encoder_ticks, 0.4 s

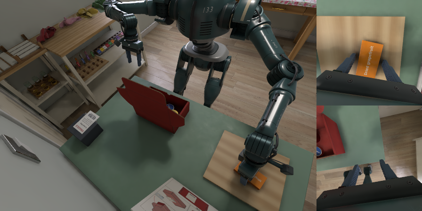R joints 96 66 -86 133 87 -91 66, 371 -238 159, 21 0 -98, 1 -100 0, 60. L joints 72 44 -70 50 64 -84 81, 587 471 25, 6 19 -98, 97 -24 1, 77. Torso joints 391. Base. Camera 855 338 704, -43 -42 -80, -55 82 -14
3139,2801,1069,3558,3037,1018,2798,60,2867,2553,1246,2619,2781,1088,2972,77,391,0,0,2048

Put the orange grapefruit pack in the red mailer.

3139,2801,1069,3558,3037,1018,2798,60,2866,2555,1246,2621,2781,1089,2972,50,391,0,0,2048
